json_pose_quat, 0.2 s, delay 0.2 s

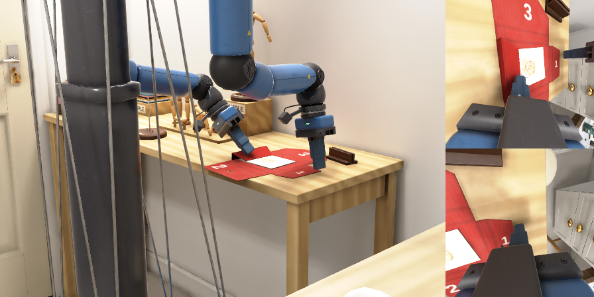R 364 -280 27, -8 -19 -98, -26 -94 20, 0. L 386 -50 31, 9 -65 -75, -51 -68 53, 0. Base. Camera -1030 -946 470, 80 55 -25, 57 -82 -2
{"right": {"position": [0.364, -0.280, 0.027], "rotation": [0.099, 0.985, -0.136, -0.025], "gripper": 0.000}, "left": {"position": [0.386, -0.050, 0.031], "rotation": [0.326, 0.907, -0.231, 0.132], "gripper": 0.000}, "base": [0.000, 0.000, 0.000]}

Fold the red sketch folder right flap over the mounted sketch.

{"right": {"position": [0.366, -0.280, 0.012], "rotation": [0.099, 0.985, -0.136, -0.021]}, "left": {"position": [0.387, -0.050, 0.026], "rotation": [0.322, 0.909, -0.232, 0.131]}}
